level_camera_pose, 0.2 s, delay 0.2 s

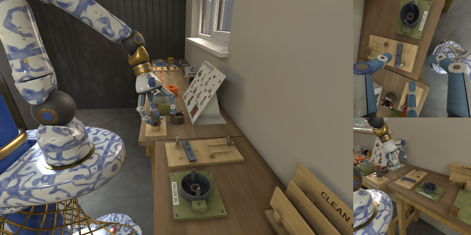R -61 282 560, 31 92 -22, -93 35 12, 85, tips 0 -56 147, 41 24 147, -41 24 147. Base. Camera 479, 0 46 89, 100 0 0
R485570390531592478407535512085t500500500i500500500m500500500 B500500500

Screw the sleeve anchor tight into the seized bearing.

R495587402535593511410530533051t500516500i483491500m517491500
